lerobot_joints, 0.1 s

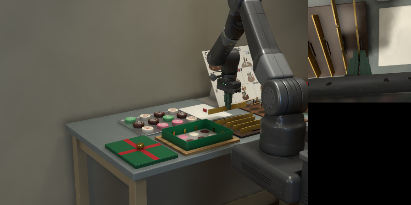R joints 9 54 77 0 49 74, 603 -158 73, 0 0 -100, 99 12 0, 2. Torso joints 536. Base. Camera -1036 982 685, 87 -41 -29, -43 -90 -1
{"j1.pos": 9.5, "j2.pos": 54.0, "j3.pos": 76.6, "j4.pos": -0.3, "j5.pos": 49.3, "j6.pos": 73.8, "grip.pos": 2, "t1.pos": 535.8, "forward.pos": 0.0, "left.pos": 0.0, "turn_left.pos": 0.0}

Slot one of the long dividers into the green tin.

{"j1.pos": 8.1, "j2.pos": 51.5, "j3.pos": 78.3, "j4.pos": -0.3, "j5.pos": 50.2, "j6.pos": 74.2, "grip.pos": 0, "t1.pos": 535.7, "forward.pos": -0.2, "left.pos": -0.1, "turn_left.pos": 0.0}
